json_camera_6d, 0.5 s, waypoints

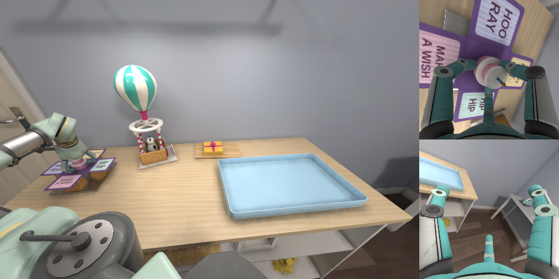R 533 255 -11, 41 -36 84, 91 20 -36, 142, tips 0 -82 147, 71 41 147, -71 41 147. L -592 106 633, -37 63 68, -73 -65 21, 50, tips 0 31 146, 29 -17 146, -29 -18 146. Base. Head 43 31. Camera 513, 0 -86 -52
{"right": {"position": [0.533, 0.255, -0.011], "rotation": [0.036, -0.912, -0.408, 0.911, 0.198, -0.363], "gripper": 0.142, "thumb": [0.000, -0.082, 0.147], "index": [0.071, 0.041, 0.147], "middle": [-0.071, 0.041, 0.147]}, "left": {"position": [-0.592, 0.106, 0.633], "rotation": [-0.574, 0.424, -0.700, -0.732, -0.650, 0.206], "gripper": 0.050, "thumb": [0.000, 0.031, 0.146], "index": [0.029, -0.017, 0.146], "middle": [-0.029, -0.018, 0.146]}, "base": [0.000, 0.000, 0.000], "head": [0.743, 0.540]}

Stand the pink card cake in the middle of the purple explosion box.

{"right": {"position": [0.533, 0.255, -0.011], "rotation": [0.038, -0.912, -0.409, 0.911, 0.200, -0.362], "gripper": 0.142, "thumb": [0.000, -0.082, 0.147], "index": [0.071, 0.041, 0.147], "middle": [-0.071, 0.041, 0.147]}, "left": {"position": [-0.595, 0.091, 0.626], "rotation": [-0.574, 0.421, -0.702, -0.758, -0.597, 0.263], "gripper": 0.067, "thumb": [0.000, 0.042, 0.146], "index": [0.036, -0.022, 0.146], "middle": [-0.036, -0.022, 0.146]}, "base": [0.000, 0.000, 0.000], "head": [0.743, 0.541]}
